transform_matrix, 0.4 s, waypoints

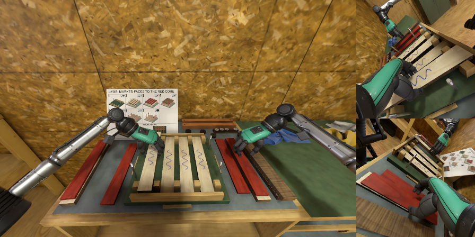R 506 -302 465, 0 0 -100, -2 100 0, 42, tips 15 20 124, 23 77 125, 6 78 124, -10 40 65, -21 39 59. L 500 115 466, 3 -6 -100, 1 100 -6, 42, tips 15 -19 124, 21 -75 125, 4 -75 125, -12 -75 122, -28 -70 109. Base. Head 0 26. Camera 135 -1 872, 85 0 -52, 0 -100 0
right matrix: -1.000 -0.018 -0.002 0.506 -0.018 1.000 0.002 -0.302 0.002 0.002 -1.000 0.465; gripper: 0.042; thumb: 0.015 0.020 0.124; index: 0.023 0.077 0.125; middle: 0.006 0.078 0.124; ring: -0.010 0.040 0.065; little: -0.021 0.039 0.059
left matrix: -1.000 0.014 0.025 0.500 0.012 0.998 -0.061 0.115 -0.026 -0.060 -0.998 0.466; gripper: 0.042; thumb: 0.015 -0.019 0.124; index: 0.021 -0.075 0.125; middle: 0.004 -0.075 0.125; ring: -0.012 -0.075 0.122; little: -0.028 -0.070 0.109
base: 0.000 0.000 0.000
head: 0.000 0.452

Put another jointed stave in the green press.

right matrix: -1.000 -0.018 -0.002 0.506 -0.018 1.000 0.001 -0.303 0.002 0.001 -1.000 0.466; gripper: 0.052; thumb: 0.015 0.013 0.124; index: 0.023 0.080 0.125; middle: 0.006 0.081 0.125; ring: -0.011 0.040 0.066; little: -0.021 0.039 0.060
left matrix: -1.000 0.020 0.023 0.499 0.019 0.999 -0.032 0.114 -0.023 -0.031 -0.999 0.446; gripper: 0.027; thumb: 0.017 -0.061 0.108; index: 0.021 -0.051 0.119; middle: 0.004 -0.061 0.121; ring: -0.012 -0.070 0.121
